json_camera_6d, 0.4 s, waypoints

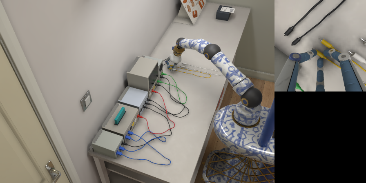R 254 -176 2188, -18 61 77, 90 42 -11, 21, tips 0 -19 147, 16 9 146, -16 9 147. Base. Camera 2287, -8 -70 -71
{"arm": {"position": [0.254, -0.176, 2.188], "rotation": [0.394, -0.677, 0.622, 0.901, 0.419, -0.114], "gripper": 0.021, "thumb": [0.000, -0.019, 0.147], "index": [0.016, 0.009, 0.146], "middle": [-0.016, 0.009, 0.147]}, "base": [0.000, 0.000, 0.000]}

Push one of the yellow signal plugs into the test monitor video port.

{"arm": {"position": [0.250, -0.175, 2.190], "rotation": [0.394, -0.676, 0.623, 0.901, 0.418, -0.116], "gripper": 0.021, "thumb": [0.000, -0.019, 0.147], "index": [0.016, 0.010, 0.147], "middle": [-0.016, 0.009, 0.147]}, "base": [0.000, 0.000, 0.000]}
